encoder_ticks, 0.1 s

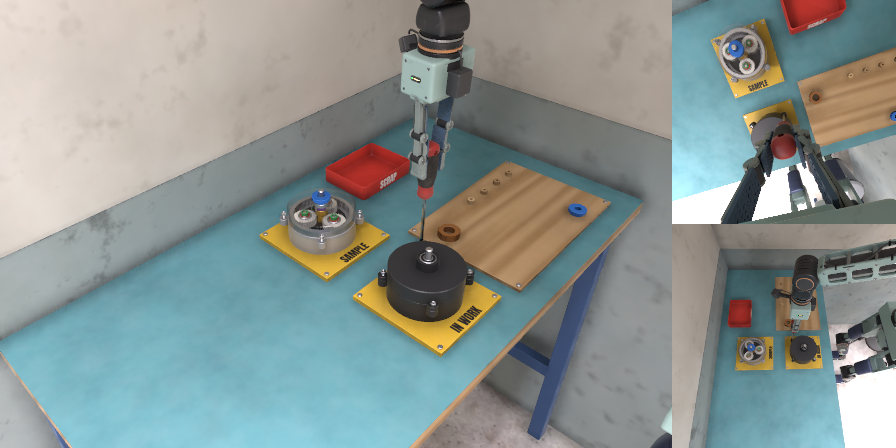R joints -28 30 -34 90 19 65 -7, 550 34 1093, 0 0 -100, -6 -100 0, 31. Torso joints 417. Base. Camera 83 720 1583, 56 -57 -60, -72 -70 -1
1727,2394,1656,3070,2259,2793,1971,31,417,0,0,2048

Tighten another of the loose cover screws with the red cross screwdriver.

1683,2408,1592,3078,2301,2792,2274,0,417,0,0,2048
